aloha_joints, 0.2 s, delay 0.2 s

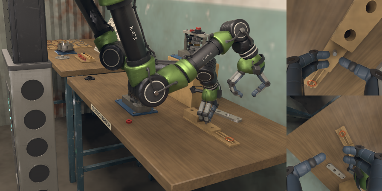R joints 2 13 111 -15 -87 -161, 572 -268 177, 0 0 -100, -91 43 0, 34, tips 0 -26 129, 12 25 130, -12 25 130. L joints -44 25 69 -38 -81 -106, 533 -124 36, 0 0 -100, 89 46 0, 18, tips 0 18 129, 12 -17 130, -12 -17 131. Torso joints 704. Base. Camera -230 -1048 529, 43 84 -32, 90 -44 3
[-0.771, 0.444, 1.198, -0.667, -1.420, -1.859, 0.14, 0.000, 0.018, 0.129, 0.012, -0.017, 0.130, -0.012, -0.017, 0.131, 0.038, 0.228, 1.945, -0.254, -1.514, -2.813, 0.27, 0.000, -0.026, 0.129, 0.012, 0.025, 0.130, -0.012, 0.025, 0.130, 0.704, 0.000, 0.000, 0.000]

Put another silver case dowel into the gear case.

[-0.771, 0.444, 1.151, -0.673, -1.380, -1.827, 0.14, 0.000, 0.018, 0.129, 0.012, -0.017, 0.130, -0.012, -0.016, 0.130, 0.038, 0.227, 1.945, -0.254, -1.514, -2.813, 0.27, 0.000, -0.025, 0.129, 0.012, 0.025, 0.130, -0.012, 0.025, 0.130, 0.704, 0.000, 0.000, 0.000]
